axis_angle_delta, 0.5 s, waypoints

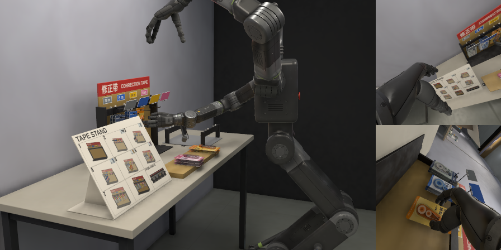R 642 -116 159, 98 -14 -10, 16 98 15, 49, tips 15 15 124, 24 79 126, 7 79 125, -10 40 65, -22 39 57. L 370 365 567, 0 0 -100, -100 0 0, 96, tips 15 12 123, 21 -106 124, 4 -106 125, -13 -107 122, -28 -104 102. Base. Camera -78 1749 542, 26 -95 -19, -97 -26 -1

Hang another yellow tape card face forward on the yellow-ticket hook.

right position: -6.1 0.1 2.2; rotation: -0.22 0.97 0.09 21.8; thumb: 0.0 0.0 0.0; index: 0.0 0.0 0.0; middle: 0.0 0.0 0.0; ring: 0.0 0.0 0.0; little: 0.0 0.0 0.1
left position: 0.0 0.0 0.0
base: 0.0 0.0 0.0
